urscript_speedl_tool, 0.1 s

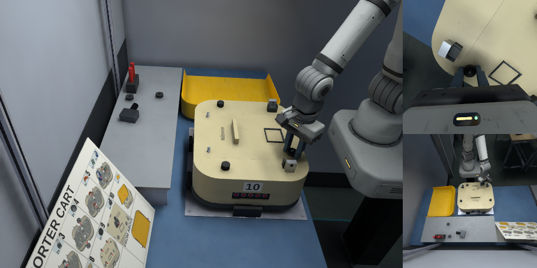R 296 613 695, 0 100 0, -63 0 77, 28. Base. Camera 769, 4 63 78, 100 -6 0

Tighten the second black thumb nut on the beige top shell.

speedl(in_tool([0.000, 0.000, 0.000, 0.00, 0.00, 0.00]), a=5)
rq_move(209)
set_base([0.000, 0.000, 0.00])
